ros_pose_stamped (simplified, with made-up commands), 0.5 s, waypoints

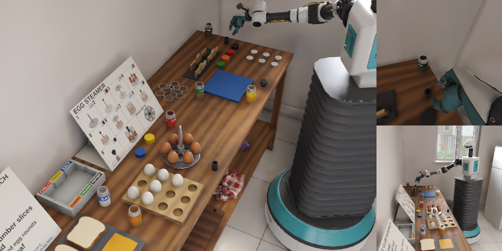R 420 -731 80, 43 9 -90, 22 -98 0, 23, tips 15 20 124, 15 74 125, 7 43 75, -10 40 66, -21 39 59. Base. Camera 759 1373 1268, -3 -74 -67, -100 5 -1
pose: {position: {x: 0.4195, y: -0.7308, z: 0.0796}, orientation: {x: -0.969, y: -0.107, z: -0.223, w: 0.023}}
gripper: {position: 0.0231}
thumb: {thumb_x: 0.0151, thumb_y: 0.0204, thumb_z: 0.1241}
index: {index_x: 0.0153, index_y: 0.0736, index_z: 0.1254}
middle: {middle_x: 0.0066, middle_y: 0.0434, middle_z: 0.0746}
ring: {ring_x: -0.0097, ring_y: 0.0404, ring_z: 0.0663}
little: {little_x: -0.0209, little_y: 0.0395, little_z: 0.0592}
base: {forward: 0.0000, left: 0.0000, turn_left: 0.000}

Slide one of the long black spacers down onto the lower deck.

pose: {position: {x: 0.4481, y: -0.7292, z: 0.0337}, orientation: {x: -0.969, y: -0.107, z: -0.223, w: 0.024}}
gripper: {position: 0.0234}
thumb: {thumb_x: 0.0152, thumb_y: 0.0202, thumb_z: 0.1242}
middle: {middle_x: 0.0066, middle_y: 0.0434, middle_z: 0.0747}
ring: {ring_x: -0.0098, ring_y: 0.0406, ring_z: 0.0664}
little: {little_x: -0.0207, little_y: 0.0395, little_z: 0.0592}
